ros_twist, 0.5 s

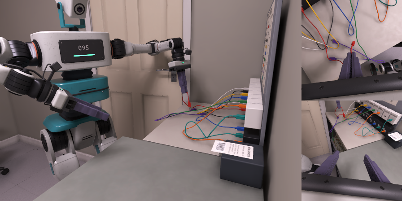R 400 -81 966, 18 82 -54, 98 -21 0, 80. L 366 445 943, 24 -1 -97, -4 -100 0, 3. Base. Camera 1013 -391 1193, -71 64 -27, 68 73 -4

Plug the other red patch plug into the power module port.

right_twist: {linear: {x: 0.000, y: 0.000, z: 0.000}, angular: {x: 0.00, y: 0.00, z: 0.00}}
right_gripper: {position: 0.080}
left_twist: {linear: {x: 0.001, y: 0.000, z: 0.000}, angular: {x: 0.00, y: 0.00, z: 0.00}}
left_gripper: {position: 0.000}
cmd_vel: {linear: {x: 0.000, y: 0.000}, angular: {z: 0.000}}
